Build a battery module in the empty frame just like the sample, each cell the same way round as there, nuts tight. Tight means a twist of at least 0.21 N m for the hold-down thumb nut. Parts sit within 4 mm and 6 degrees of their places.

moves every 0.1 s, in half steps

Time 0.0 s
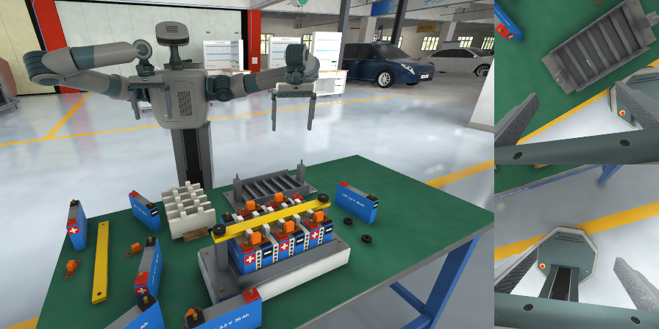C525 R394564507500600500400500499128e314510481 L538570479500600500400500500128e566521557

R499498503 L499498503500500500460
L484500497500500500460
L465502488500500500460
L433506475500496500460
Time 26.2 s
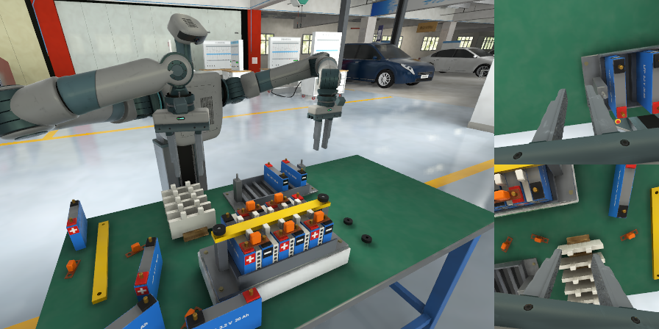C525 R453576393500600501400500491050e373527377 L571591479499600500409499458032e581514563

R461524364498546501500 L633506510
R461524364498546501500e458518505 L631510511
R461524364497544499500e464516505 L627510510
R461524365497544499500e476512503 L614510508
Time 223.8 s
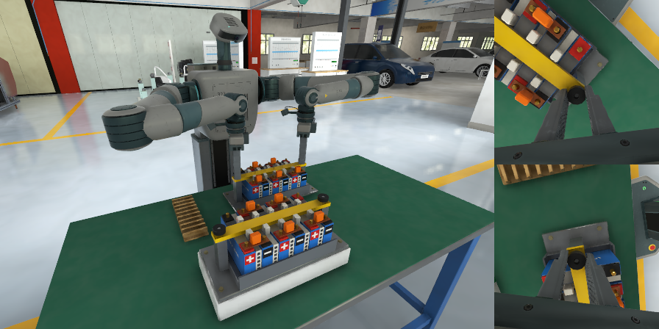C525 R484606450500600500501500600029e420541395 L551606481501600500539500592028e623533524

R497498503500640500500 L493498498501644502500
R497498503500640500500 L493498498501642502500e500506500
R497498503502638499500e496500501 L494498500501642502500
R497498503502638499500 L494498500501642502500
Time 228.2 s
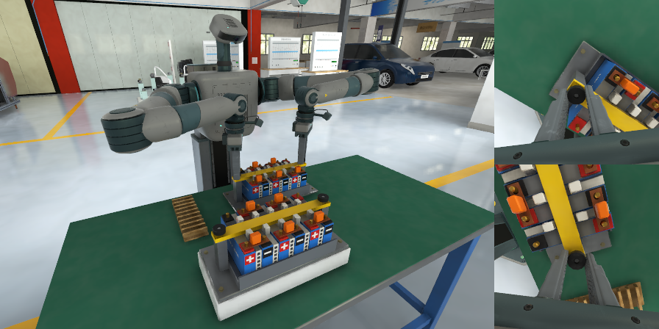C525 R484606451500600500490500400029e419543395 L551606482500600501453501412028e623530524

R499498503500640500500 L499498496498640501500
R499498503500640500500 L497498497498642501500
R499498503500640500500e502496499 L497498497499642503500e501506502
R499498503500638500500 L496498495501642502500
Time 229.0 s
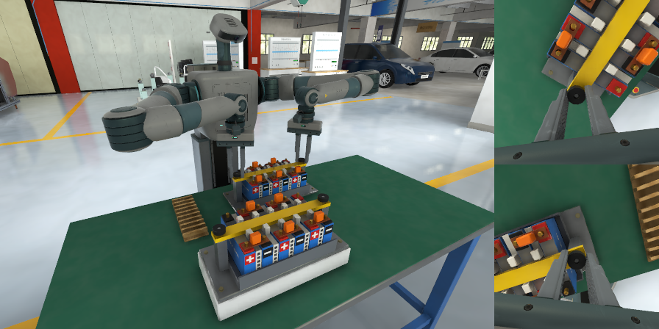C525 R484607451500600500401500516029e420542395 L551606482501600501414500552028e623531524

R498498501502638499500e498496501 L494498496499644503500
R496498501502640499500 L494498496499644503500
R496498501502640499500 L494498496501642502500
R496498501502640499500e498496501 L492498496501642502500e499504498
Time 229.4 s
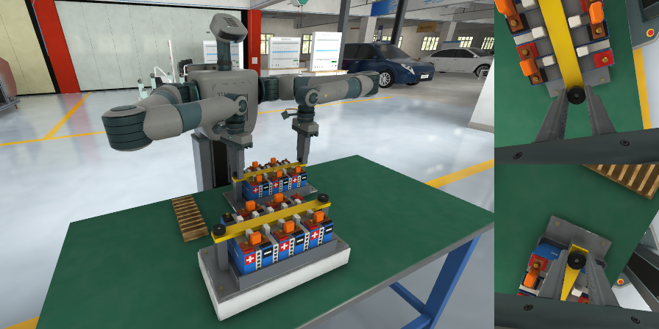C525 R484607451500600500443500583029e420542395 L551606481501600500480500598028e623533524

R496498501500638500500 L493498498501642502500
R496498501500638500500 L493498498501642502500
R497498503502640499500 L493498498501642502500
R497498503502640499500e497496499 L493498498501642502500e497504497
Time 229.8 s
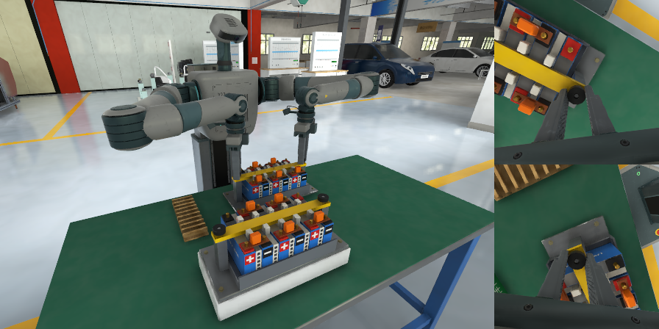C525 R484607450500600500521500598029e420541395 L551606481501600500557500582028e623533524

R497498503502640499500 L493498498500644500500
R497498503502638499500 L494498500500644500500
R497498503502638499500 L494498500500644500500
R497498503502638499500e496498499 L496498499500642500500e497502497
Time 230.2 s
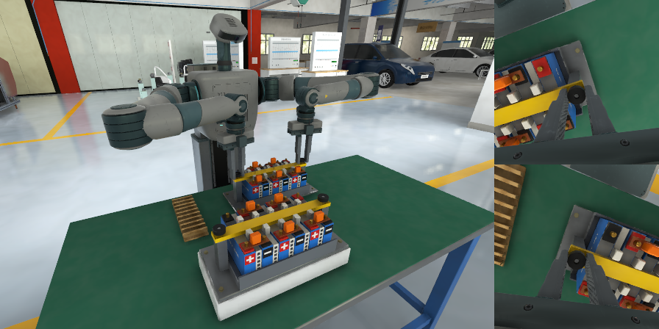C525 R484607450500600500585500552029e420540395 L551606481500600500599500514028e623534524

R497498503502640499500 L496498499500642500500
R497498503502636499500 L496498499502640499500
R497498505502602499500 L496498499502606499500
R497498505499558498500 L496498499500562500500
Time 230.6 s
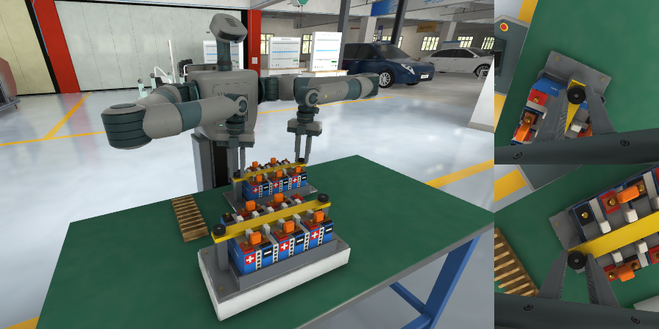C525 R484607450500600500598500478029e420540395 L551606481500600500581500441028e623534524

hold
hold
R497498505502502499500
R497498505502500499500
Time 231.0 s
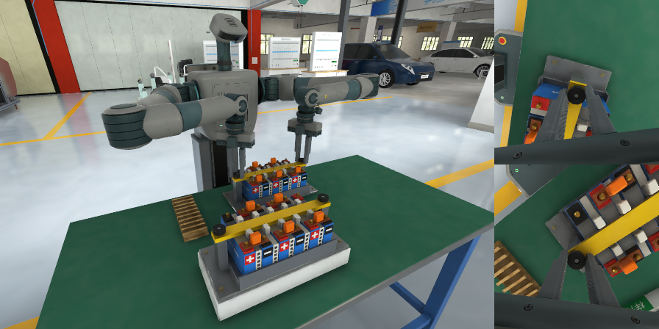C525 R484607450500600499595500469029e420540395 L551606481500600500574500433028e623535524

hold
R497498505502482499510e496498499 L497498499500484500510
R497498505502438499508 L497498499500442500509
R499498503500396500500 L498500501500398500500
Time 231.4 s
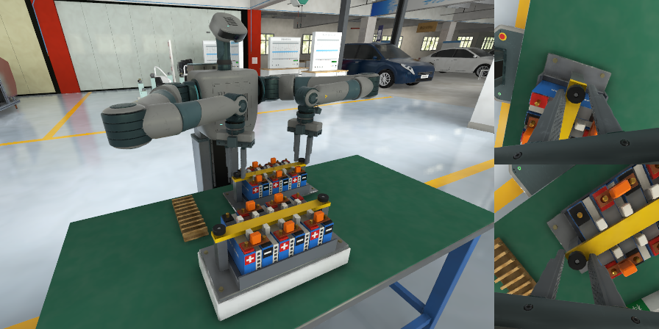C525 R484606451500600500598500479037e420540395 L551606481500600500581500441037e623534523

R499500503500370500500 L499500503498372501500
R500500500499362498500e496502501 L499500503498360501500e502496506
R500498500499360498500 L499498503500358500500
R498498501499358498500 L499498503500358500500
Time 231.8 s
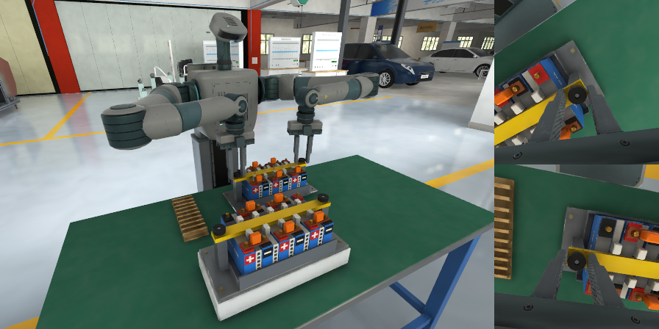C525 R484607451500600500585500553037e420540395 L551607481500600500599500515037e623534524

R499498503500358500500 L498496501500358500500
R499500503500358500500e500506500 L498498501500356500500
R499500503500358500500 L498498501500356500500
R498498501500358500500 L498498501500356500500
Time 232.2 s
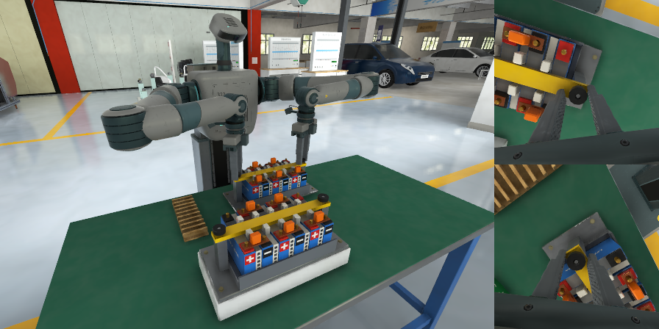C525 R484607451500600500518500598037e420541395 L551606481500600500555500584037e623533524

R498498501500358500500e498502501 L499498503499358498500e499494498
R498498501500358500500 L499498503499358498500
R499498503499358498500 L499498503500358500500
R499498503499358498500e500504500 L498498501500358500500e500492500
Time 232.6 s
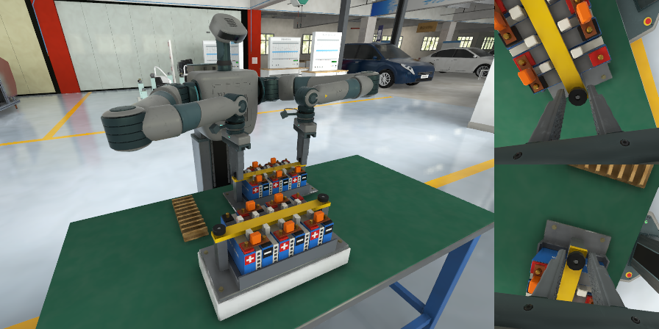C525 R484607451500600500439500579037e420542395 L551606481500600500475500597037e623533524

R499498503499358498500 L498498501500356500500
R498498501498358501500 L498498501500356500500
R498498501498358501500e499500498 L499500503500356500500
R498500501498358501500 L499500503500358500500
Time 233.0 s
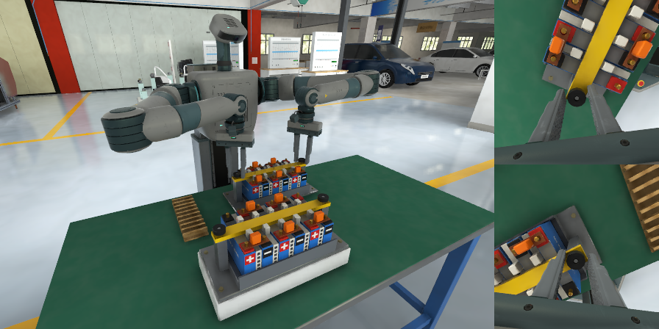C525 R483607451500600500400500508037e420542395 L551606481500600500411500546037e623532524

R501498502500358500500 L499498503500358500500
R499498503500358500500 L498498501500358500500
R499498503500358500500e500504500 L498498501500356500500e500494500
R499500503500358500500 L498498501500356500500
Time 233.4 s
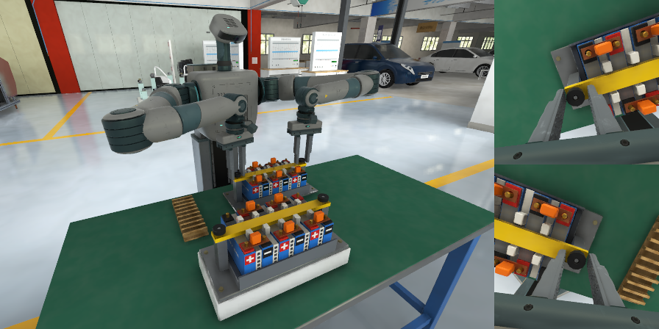C525 R484607451500600500420500440037e420543395 L551606481500600500403500475037e623532524

R499500503500358500500 L499498503500358500500
R499500503500358500500e500502500 L499498503500358500500
R500498500497366499500 L499498503500366500500
R500498500497402499500 L498498501499402498500
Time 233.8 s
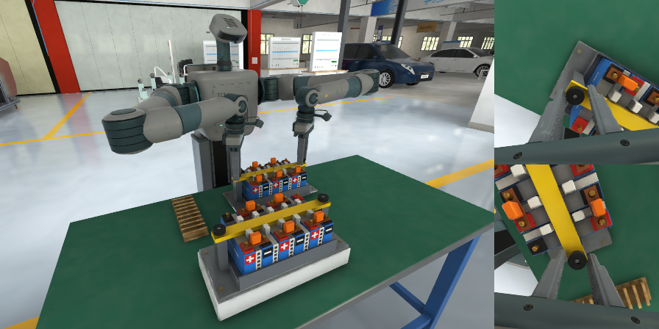C525 R484607451500600501490501400037e420543395 L551606481500600500453500412037e623531524

R498498501500452500463 L498498501499452498463
R499498503500524500500 L498500501500524500500e499498498
R499498503500584500500 L497500497498584501500
R499498503500620500500 L497500497498622501500
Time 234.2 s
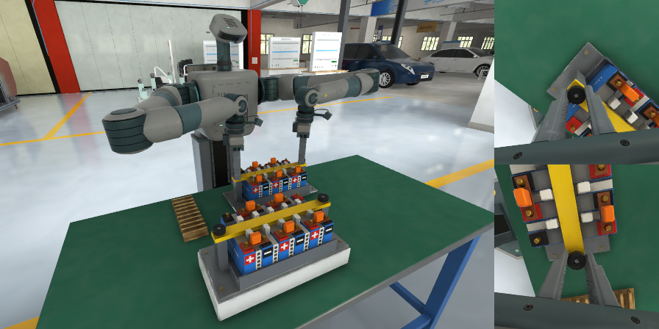C525 R484607450500600500503500400029e420543395 L551606481501600501465501406028e623530524

R499498503502636499500e498494501 L497500497498636501500
R499498503502640499500 L497500497499640503500e501506502
R499498503502642499500 L497500497499642503500
R499498503502640499500 L497500497501644502500
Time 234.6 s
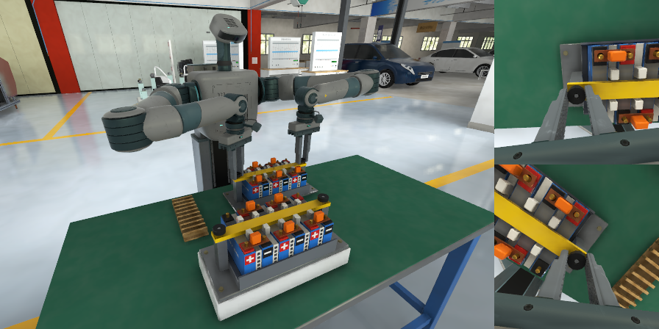C525 R484607451500600500431500428029e420542395 L551606482501600500409501459028e623531524

R499498503502640499500 L496500495501644502500
R499498503502640499500 L496500495501642502500e499506498
R499498503502638499500 L496500495499642503500
R499498503502638499500e498496501 L494500496499642503500
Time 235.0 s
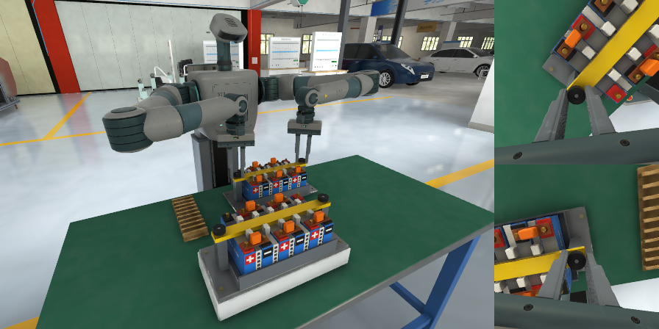C525 R484607451500600500400500501029e420542395 L551606482501600501408500539028e623531524

R499498503499638498500 L494500496499644503500
R499498503499640498500 L494498496499644503500
R497498503499640498500e496498499 L494498496499642503500e501506502
R497498503501640497500 L494498496499642503500
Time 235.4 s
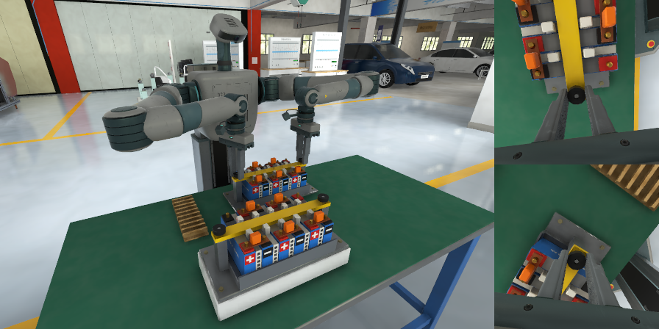C525 R484607451500600500432500573029e420542395 L551607481501600500465500594028e623533524

R497498503499638498500 L492498496501642502500
R497498503500638500500e499496498 L493498498501644502500
R497498503500638500500 L493498498501644502500
R497498503500640500500 L493498498501642502500
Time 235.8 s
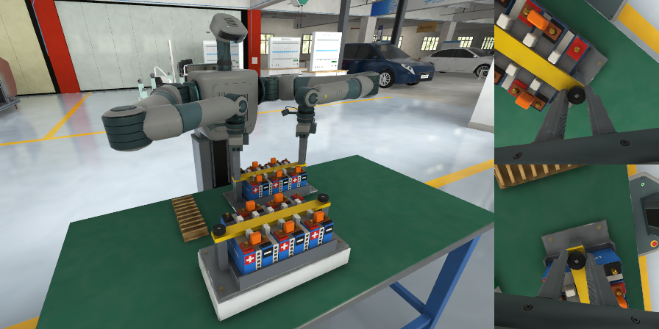C525 R484607450500600500506500600029e420541395 L551607481501600500545500589028e623533524

R497498503500640500500e498496501 L493498498501642502500e497504497
R497498503500640500500 L493498498501642502500
R497498503500640500500 L494498500501644502500
R497498503500640500500e497498499 L496498499500644500500
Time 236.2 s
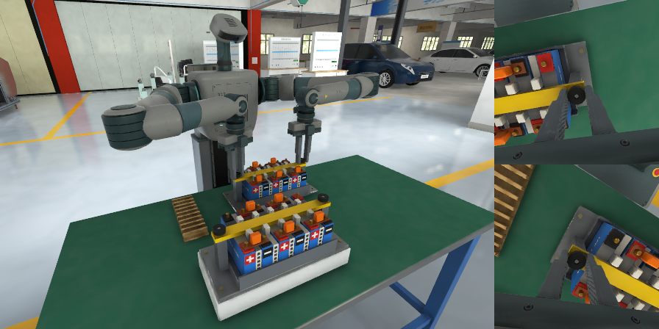C525 R484607451500600500577500564029e420541395 L551607481500600500596500528028e623534524

R499498503500640500500 L496498499500642500500
R498498501500640500500 L496498499500642500500e499504498
R498498501500630500500 L496498499502632499500
R498498501500592500500 L496498499500594500500
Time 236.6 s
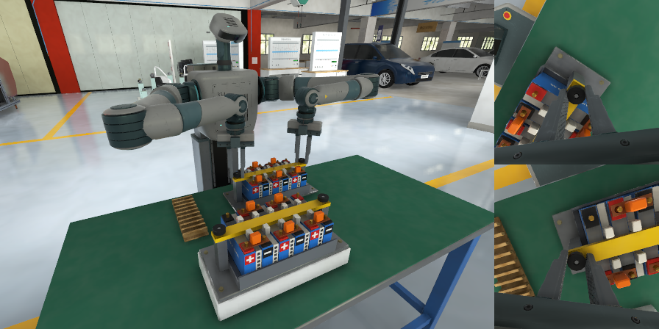C525 R484607451500600500600500490030e420540395 L551607481500600500587500451029e623535524

R498498501500550500500 L496498501500552500500
L499498503500520500500
hold
hold
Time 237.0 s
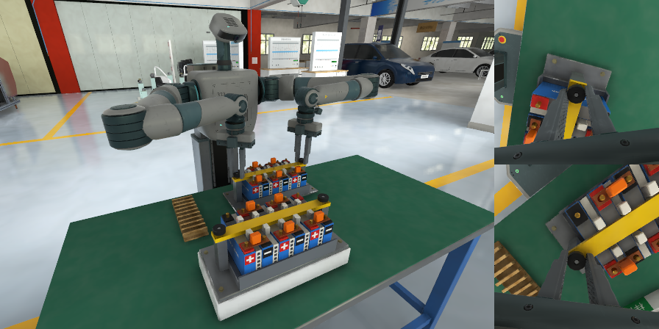C525 R484607451500600500595500469029e420541395 L551607481500600500575500433029e623535524

R496500501500504500500 L499498503500506500500
R496500501500524500500e496498499 L499498503500526500500
R496500501500542500500 L499498503500544500500
R496500501500540500500 L498498501500540500500
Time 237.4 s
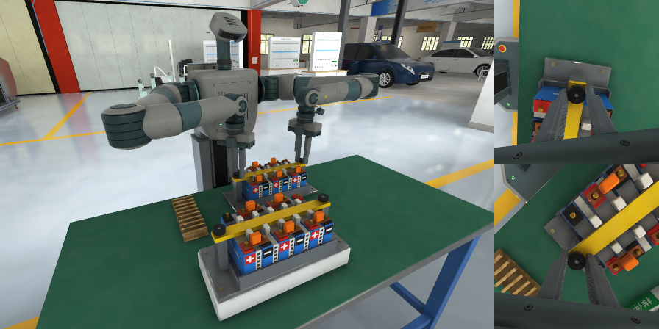C525 R484607451500600500592500460029e420540395 L551607481500600500567500425029e623535524

hold
hold
hold
hold
